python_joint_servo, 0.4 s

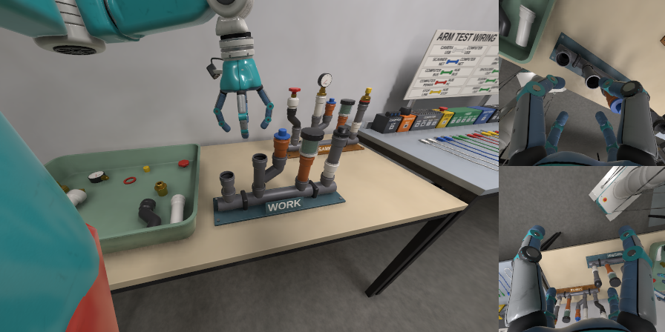R joints 107 40 -79 78 -69 95 151, 487 -100 463, 0 0 -100, 0 100 0, 126, tips 0 -73 123, 72 0 123, 0 72 123, -72 0 123. L joints 45 70 -41 120 79 -92 -81, 402 315 268, 8 -4 -100, 73 69 3, 67, tips 0 41 123, 40 0 123, 0 -40 123, -40 0 123. Torso joints 523. Base. Head 43 33. Camera 142 61 397, 61 57 -55, 68 -73 0
right.servo_j([1.868, 0.697, -1.371, 1.367, -1.205, 1.664, 2.642])
right.gripper.move(0.126)
right.move_thumb(0.000, -0.073, 0.123)
right.move_index(0.072, 0.000, 0.123)
right.move_middle(0.000, 0.072, 0.123)
right.move_ring(-0.072, 0.000, 0.123)
left.servo_j([0.790, 1.216, -0.721, 2.098, 1.386, -1.606, -1.421])
left.gripper.move(0.067)
left.move_thumb(0.000, 0.041, 0.123)
left.move_index(0.040, 0.000, 0.123)
left.move_middle(0.000, -0.040, 0.123)
left.move_ring(-0.040, 0.000, 0.123)
torso.move(0.523)
base.move(0.000, 0.000, 0.000)
head.move(0.749, 0.579)

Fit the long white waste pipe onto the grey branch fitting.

right.servo_j([1.869, 0.697, -1.371, 1.368, -1.205, 1.664, 2.643])
left.servo_j([0.544, 1.389, -0.655, 2.254, 1.342, -1.444, -1.135])
left.gripper.move(0.068)
left.move_index(0.041, 0.000, 0.123)
left.move_middle(0.000, -0.041, 0.123)
